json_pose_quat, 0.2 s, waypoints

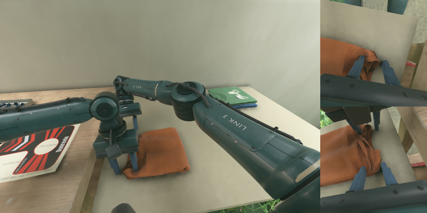R 457 8 20, -68 2 -74, 13 99 -10, 39. L 326 29 19, -27 -7 -96, 13 99 -11, 45. Base. Head -15 36. Camera 113 -22 393, 78 -21 -59, -26 -97 0
{"right": {"position": [0.457, 0.008, 0.020], "rotation": [0.362, -0.079, -0.929, 0.022], "gripper": 0.039}, "left": {"position": [0.326, 0.029, 0.019], "rotation": [0.132, -0.074, -0.988, 0.044], "gripper": 0.045}, "base": [0.000, 0.000, 0.000], "head": [-0.260, 0.627]}

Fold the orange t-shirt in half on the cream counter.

{"right": {"position": [0.457, 0.005, 0.016], "rotation": [0.360, -0.076, -0.930, 0.017], "gripper": 0.028}, "left": {"position": [0.325, 0.025, 0.015], "rotation": [0.130, -0.073, -0.988, 0.039], "gripper": 0.033}}
